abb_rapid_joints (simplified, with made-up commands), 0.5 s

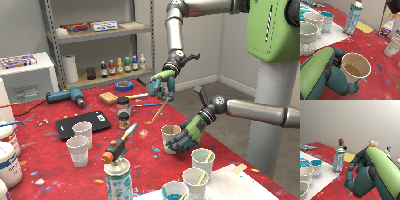R joints 87 6 -116 86 163 25 -34, 552 229 977, 8 67 -74, 77 42 47, 0, tips 17 35 107, 19 54 108, 7 43 68, -10 41 61, -21 40 55. L joints -6 13 -22 107 137 57 -51, 524 205 813, 77 -26 -57, -33 -94 -1, 53, tips 15 -12 124, 21 -79 126, 4 -80 125, -12 -76 122, -28 -77 109. Camera 695 978 1353, -11 -90 -43, -99 14 -4
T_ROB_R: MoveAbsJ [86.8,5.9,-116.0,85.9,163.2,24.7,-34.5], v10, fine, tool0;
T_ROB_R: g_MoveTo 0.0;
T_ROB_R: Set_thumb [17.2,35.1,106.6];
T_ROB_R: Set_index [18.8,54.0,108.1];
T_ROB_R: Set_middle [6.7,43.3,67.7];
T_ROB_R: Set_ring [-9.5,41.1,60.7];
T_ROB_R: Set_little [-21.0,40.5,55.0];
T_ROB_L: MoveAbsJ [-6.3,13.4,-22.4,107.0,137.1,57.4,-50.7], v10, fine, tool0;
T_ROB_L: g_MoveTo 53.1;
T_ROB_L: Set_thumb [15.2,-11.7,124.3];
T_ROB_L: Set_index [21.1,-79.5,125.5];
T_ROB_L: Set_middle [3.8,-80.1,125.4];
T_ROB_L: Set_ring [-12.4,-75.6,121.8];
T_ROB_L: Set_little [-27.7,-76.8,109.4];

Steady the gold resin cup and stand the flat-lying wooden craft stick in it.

T_ROB_R: MoveAbsJ [107.2,-11.2,-140.1,81.0,164.3,15.4,14.9], v200, fine, tool0;
T_ROB_R: Set_thumb [18.3,39.6,104.6];
T_ROB_R: Set_index [19.8,49.0,106.2];
T_ROB_R: Set_middle [6.8,44.4,66.2];
T_ROB_R: Set_ring [-9.9,42.1,58.3];
T_ROB_R: Set_little [-21.0,40.5,53.4];
T_ROB_L: MoveAbsJ [-6.3,13.4,-22.4,107.0,137.2,57.3,-50.7], v10, fine, tool0;
T_ROB_L: g_MoveTo 38.2;
T_ROB_L: Set_thumb [14.9,-18.2,124.1];
T_ROB_L: Set_index [21.0,-75.5,125.2];
T_ROB_L: Set_middle [3.8,-79.1,125.2];
T_ROB_L: Set_ring [-12.3,-74.0,121.7];
T_ROB_L: Set_little [-27.7,-77.0,109.4];
